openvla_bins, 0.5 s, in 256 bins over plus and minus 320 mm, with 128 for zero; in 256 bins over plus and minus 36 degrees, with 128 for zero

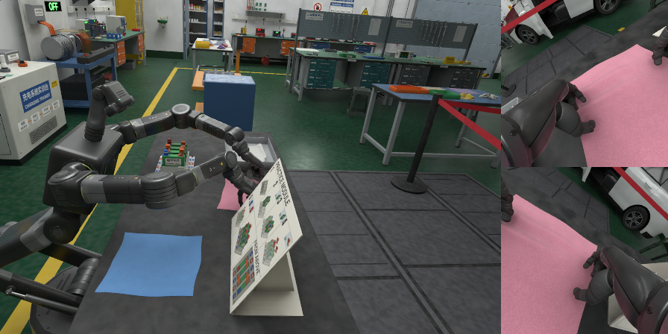R -3 152 1287, -7 86 50, 99 10 -3, 30, tips 15 16 124, 15 79 125, 7 43 73, -10 41 65, -21 39 59. L 11 68 1463, -10 97 20, -99 -11 2, 27, tips 15 -17 124, 15 -75 125, 6 -43 73, -10 -40 65, -21 -39 59. Base. Camera 1513, 8 -90 -44

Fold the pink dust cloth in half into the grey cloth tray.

128 128 128 128 128 128 0 128 132 127 128 125 127 128 128 126 128 128 126 128 128 127 128 128 128 128 128 128 0 128 126 128 128 130 128 128 128 127 128 128 127 128 128 127 128 128 128
